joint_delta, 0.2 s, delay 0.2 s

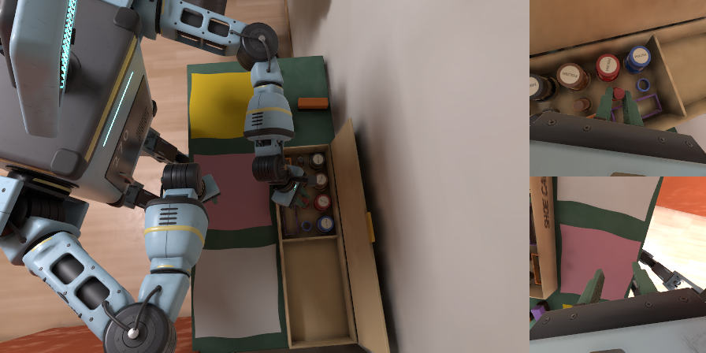R joints 116 29 -112 135 -96 76 -27, 292 -115 157, 6 -7 -100, -74 -67 0, 50. L joints 88 11 -98 84 42 -65 75, 560 -20 70, 54 -11 -83, -20 -98 0, 19. Torso joints 490. Base. Camera 491 -236 1039, -6 26 -96, 97 23 0

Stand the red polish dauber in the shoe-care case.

L493498498489495508498491 B500500500
